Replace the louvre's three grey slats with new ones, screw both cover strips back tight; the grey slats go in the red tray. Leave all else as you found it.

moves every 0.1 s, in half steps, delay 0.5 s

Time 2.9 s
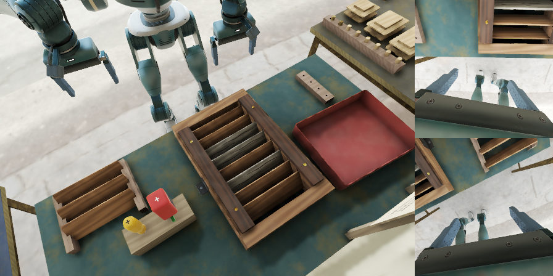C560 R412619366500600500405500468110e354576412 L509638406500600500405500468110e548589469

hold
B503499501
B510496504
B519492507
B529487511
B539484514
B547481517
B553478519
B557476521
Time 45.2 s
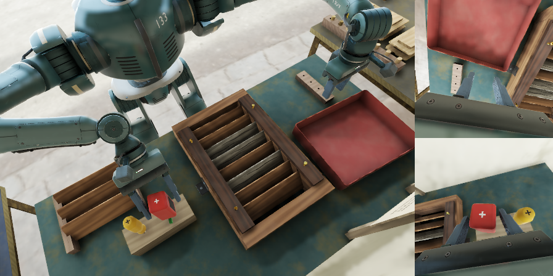C560 R460637291536571440414500448066e369577309 L577645366500600500415500447033e564598439

R432486469532500517500 L453530401498496499500
R433494460534500518500 L459532407499496502500
R435498456533500520500 L468528425499496502500
R436498455533500520500 L475522447
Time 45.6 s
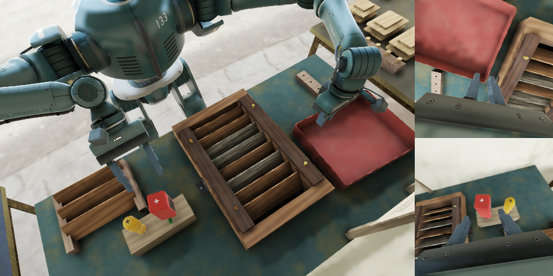C560 R451623301535574442414500448056e359572316 L567652345500600501417501444020e562598419

R435498456531500518500e491508503 L486512474
R434496455530500520500 L497504491498500499500
R435494456530500520500
R437496457530500520500
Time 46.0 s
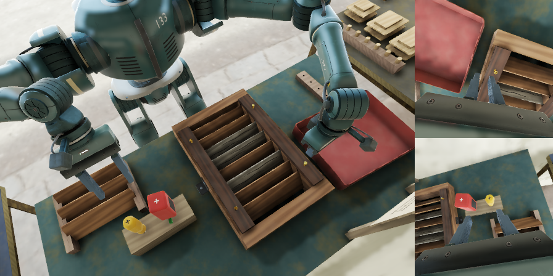C560 R436621293523590462414501449056e349578318 L559658326500600501419500442020e556600400

R444496462527502518500
R457496471520502513500
R475498483512500508500
hold
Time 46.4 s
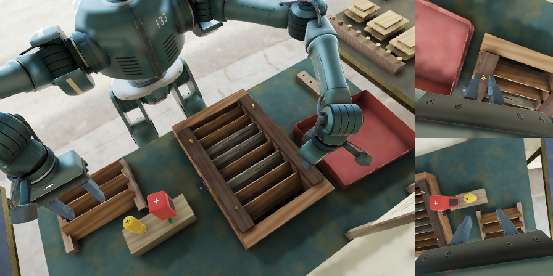C560 R422620283510598484414500449056e348580318 L557660322500600500419500441020e554601397

hold
hold
L497514501
L494526501
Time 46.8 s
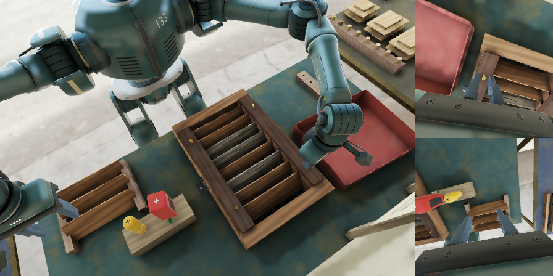C560 R413619277501600499414500449056e350580317 L557660322500600500419500441020e554601397

L497530501
L500524500
L500514500
hold
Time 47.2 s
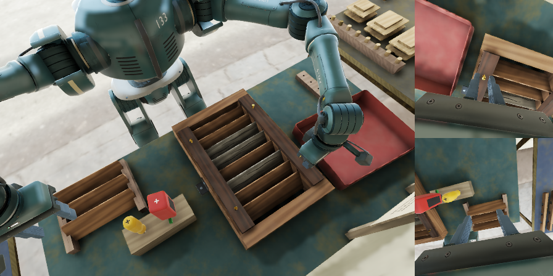C560 R413620277500600500414500449056e351580316 L557661322500600500419500441020e554602397

hold
L500500500500500500480
hold
hold
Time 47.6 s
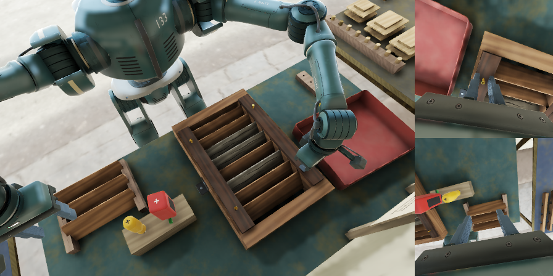C560 R413619277500600500414500449056e351580316 L557666322500600500419500441020e554604397

hold
hold
hold
hold
hold
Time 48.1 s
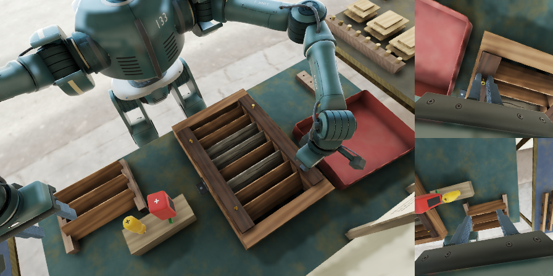C560 R413619277500600500414500449056e351580316 L557666322500600500419500441008e554604397

L500492500
L499482502
L499466502
L504456505
L514456529
L529464558
L542480584
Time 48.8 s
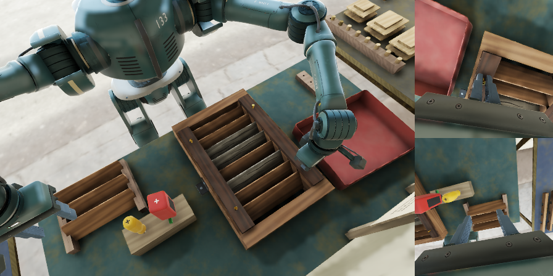C560 R413620277500600500414500449056e351580316 L557664322500600500419500441008e554603397

L549492596e534490593
L549500598
L548500597
L549500598
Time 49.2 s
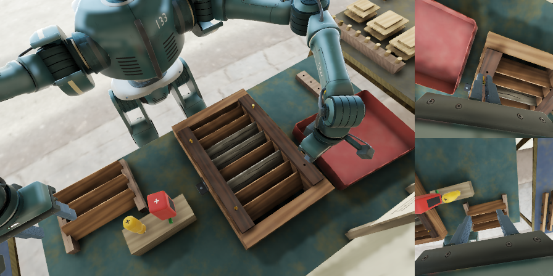C560 R413620277500600500414500449056e351580316 L560655329500600500419500441008e557599404

L549500596
L550508597
L548516597
L546530593
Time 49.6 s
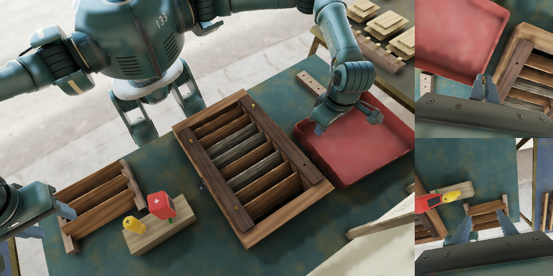C560 R413620277500600500414500449056e351580316 L570655350500600500419500441008e563599425

L546544589
L542554584
L538554576
L530544559
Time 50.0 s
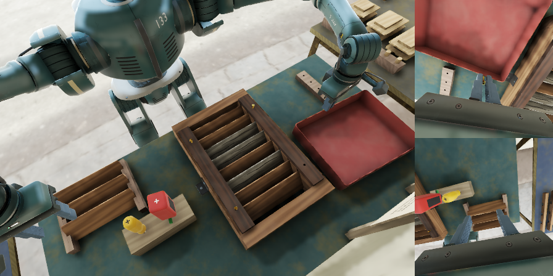C560 R413620277500600500414500449056e351580316 L580656370500600500419500441008e564602444

L520528538
L512516522
R500500500 L507508512
L502504504
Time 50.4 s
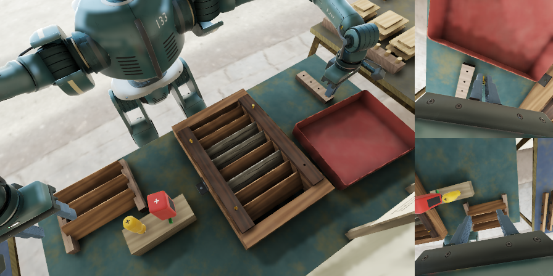C560 R413619277500600500414500449056e351580316 L589667389500600500419500441008e562607459

hold
hold
hold
hold
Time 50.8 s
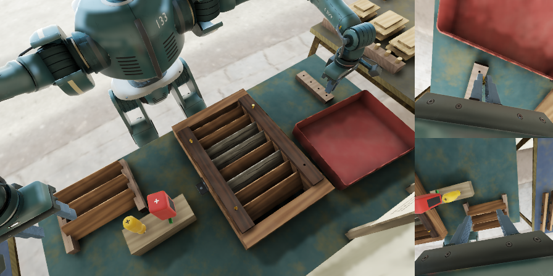C560 R413619277500600500414500449056e351580316 L592671395500600500419500441008e560608462

L502508504
L506516506
L507518507
L507516504
L504514501
L504514498501500498500
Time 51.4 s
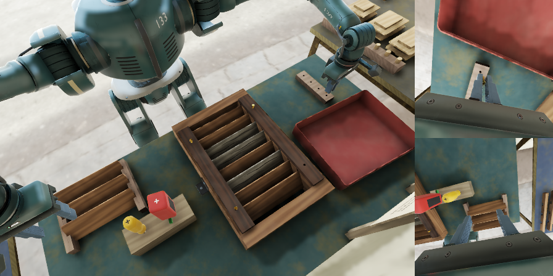C560 R413619277500600500414500449056e351580316 L592672395500600500419500441008e560608462

L503512499
L500510500
hold
hold
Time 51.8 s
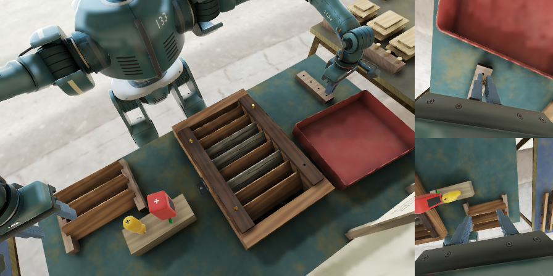C560 R413619277500600500414500449056e351580316 L594676396500600500419500441008e560608462

L500500500
hold
hold
L500506500
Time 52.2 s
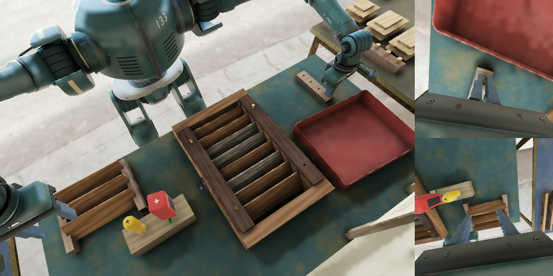C560 R413619277500600500414500449056e351580316 L594678396501600501419501441008e561609462

L500512500
L500516500
L500516500
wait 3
L500504500500500500512
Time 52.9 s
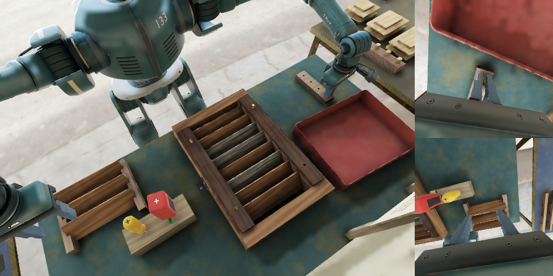C560 R413619277500600500414500449056e351580316 L594679396501600501419501441008e561609461

hold
hold
hold
hold
hold
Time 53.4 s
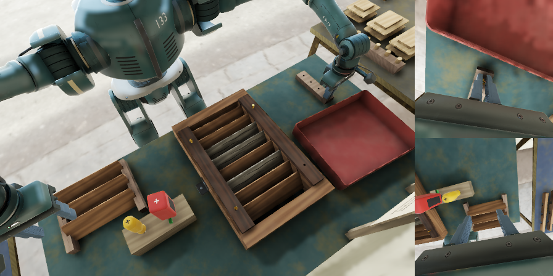C560 R413619277500600500414500449056e351580316 L594680396501600501419501441008e561609461

hold
hold
hold
L500474500
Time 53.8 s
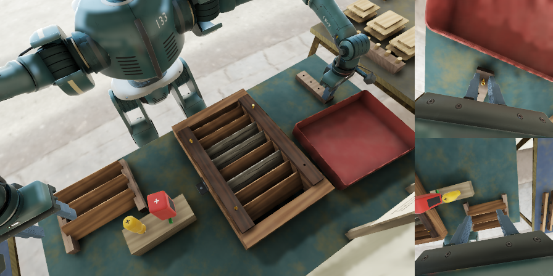C560 R413619277500600500414500449056e351580316 L594681396501600501419501441020e561609461

L500446500
L498420499
L494410494
L475424469e502482487
